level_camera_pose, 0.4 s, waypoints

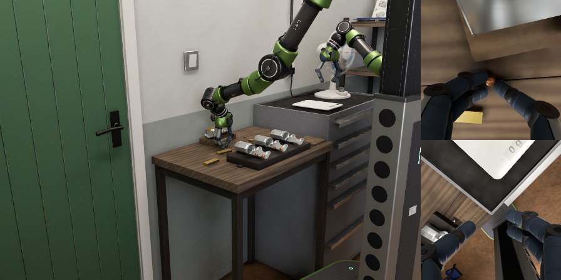R 558 273 1945, 0 100 0, 100 0 4, 39, tips 0 -29 145, 12 28 146, -12 28 146. L 51 541 1780, 0 100 0, 81 0 59, 6, tips 0 12 145, 12 -12 146, -12 -11 146. Base. Camera 558, -1 28 96, 100 2 0
R640568736500600500600500504039t500500500i500500500m500500500 L513635695500600500581500559006t500500500i500500500m500500500 B500500500

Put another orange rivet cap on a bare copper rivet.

Ri500499500m500499500 L513627695501600500582499558004t500499500i500501500 B500501500
